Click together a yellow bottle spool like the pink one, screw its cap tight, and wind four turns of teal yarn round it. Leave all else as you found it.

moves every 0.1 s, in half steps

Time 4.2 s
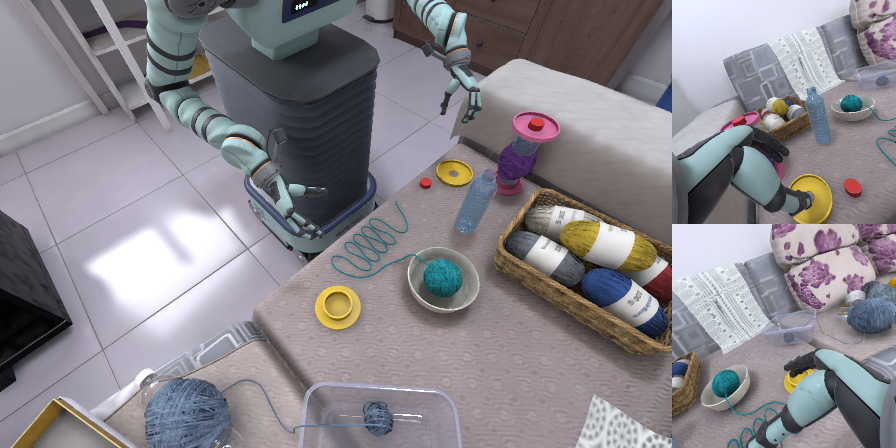C554 R489631350588548502493517402081t513490603i518589604m503590605e398601425 L570631423479591464434514574046t513491605i518432606m503432605e556593531

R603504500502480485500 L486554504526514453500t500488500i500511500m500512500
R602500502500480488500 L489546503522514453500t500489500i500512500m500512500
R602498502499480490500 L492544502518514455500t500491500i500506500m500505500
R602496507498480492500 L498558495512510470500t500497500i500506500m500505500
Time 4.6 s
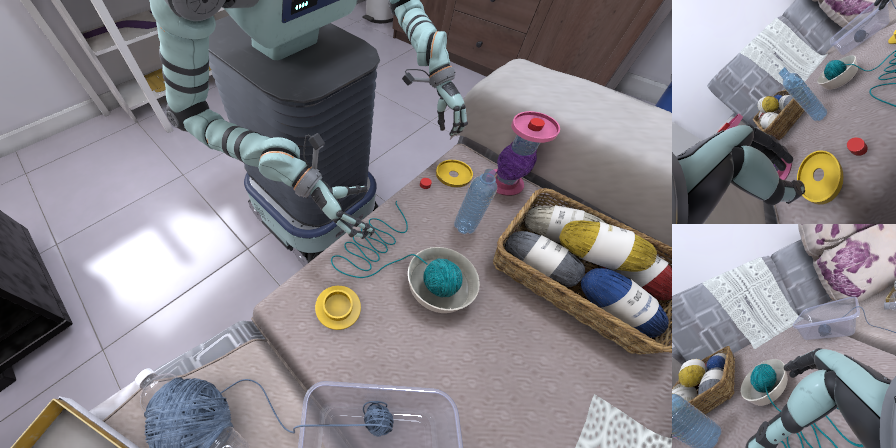C554 R512631351590540515509517402081t513490603i518589604m503590605e409611413 L570642424508598480448521583023t513478605i518443606m503443605e549600527

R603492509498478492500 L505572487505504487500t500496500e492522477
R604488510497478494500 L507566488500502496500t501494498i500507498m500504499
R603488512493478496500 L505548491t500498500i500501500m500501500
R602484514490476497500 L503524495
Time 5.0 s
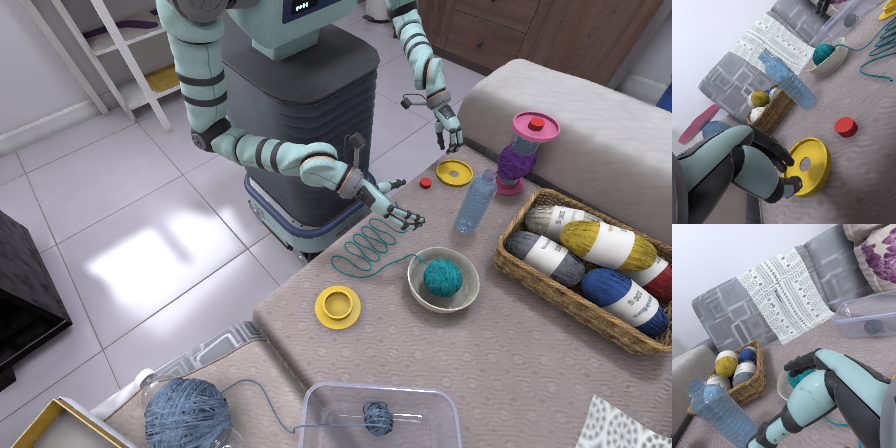C554 R535630355588537529526512404081t513490603i518589604m503590605e423617401 L571656421511598481450522584015t513475604i518448605m503446605e547604522

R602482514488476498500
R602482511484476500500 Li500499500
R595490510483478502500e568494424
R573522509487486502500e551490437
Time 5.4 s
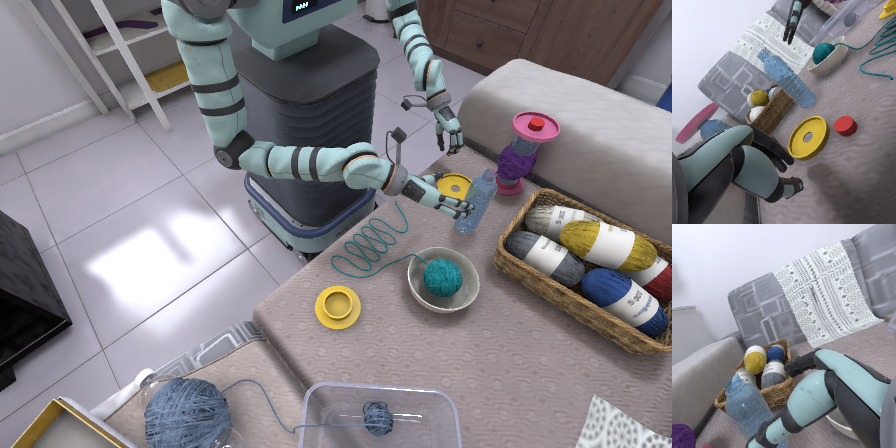C554 R557628358583541539542502409081t513490603i518589604m503590605e439618387 L572656421511598481450522584018t513476605i518446605m503446605e547604522

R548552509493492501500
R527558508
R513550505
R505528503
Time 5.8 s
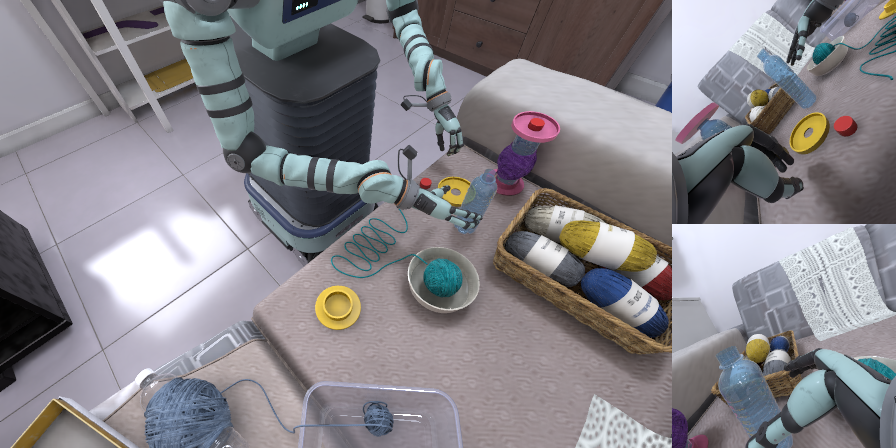C554 R563640359582542540544500410081t513490603i518589604m503590605e445617383 L571656421511598481450522584018t513476605i518446605m503446605e547604522

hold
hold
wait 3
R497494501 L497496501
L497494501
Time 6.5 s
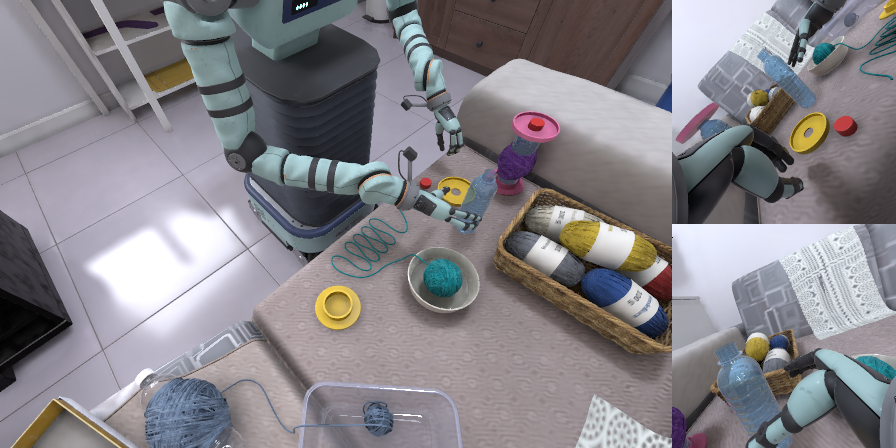C554 R563641360582542540544500410081t513490603i518589604m503590605e446617383 L571656421511598481450522584018t513476605i518446605m503446605e547604522

hold
hold
hold
R525510512499500502500t500505501i500495501m500495500 L496504475500502500500
